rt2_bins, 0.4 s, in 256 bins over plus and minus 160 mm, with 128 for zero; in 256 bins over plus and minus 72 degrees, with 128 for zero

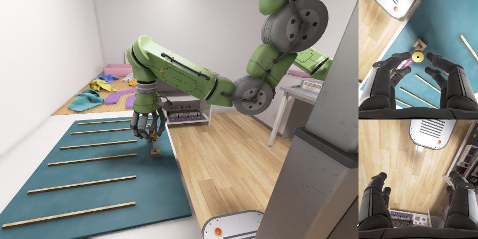R 332 -71 136, 0 0 -100, -28 96 0, 126, tips 18 -74 147, 18 74 147, -18 74 147, -18 -74 147. L 164 451 84, 0 0 -100, -67 74 0, 32, tips 19 24 146, 18 -24 146, -18 -23 146, -18 23 146. Base. Camera -317 451 370, 88 -18 -44, -19 -98 2

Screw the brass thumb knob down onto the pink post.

0 128 128 128 128 128 128 0 128 128 128 128 128 128 128 128 128 128 128 128 117 132 128 128 128 210 191 128 128 128 128 128 128 128 128 128 128 128 128 128 128 128
